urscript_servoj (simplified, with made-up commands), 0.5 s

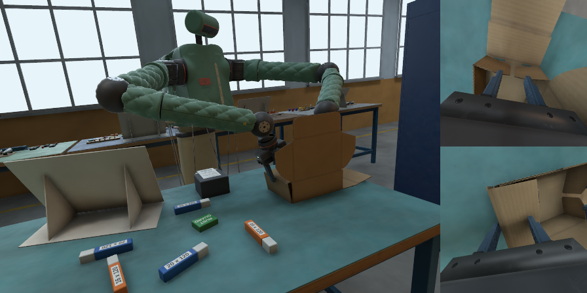R joints 77 42 -100 102 81 -56 73, 757 -102 886, 7 31 -95, 20 93 32, 58. L joints 81 33 -103 92 81 -72 -41, 804 107 885, 0 0 -100, 98 -21 0, 46. Torso joints 788. Base. Camera 1353 -713 1203, -83 51 -22, 54 84 -10
right: servoj([1.3443, 0.7302, -1.7452, 1.7861, 1.4073, -0.9766, 1.2784])
right: rq_move(120)
left: servoj([1.4130, 0.5789, -1.7973, 1.6129, 1.4147, -1.2585, -0.7069])
left: rq_move(149)
set_torso([0.788])
set_base([0.000, 0.000, 0.0000])

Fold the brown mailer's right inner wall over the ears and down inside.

right: servoj([1.4212, 0.6060, -1.8717, 1.7814, 1.1785, -1.1915, 1.5027])
right: rq_move(141)
left: servoj([1.4042, 0.5763, -1.8021, 1.6058, 1.4114, -1.2524, -0.7093])
left: rq_move(147)
set_base([0.000, 0.000, -0.0001])
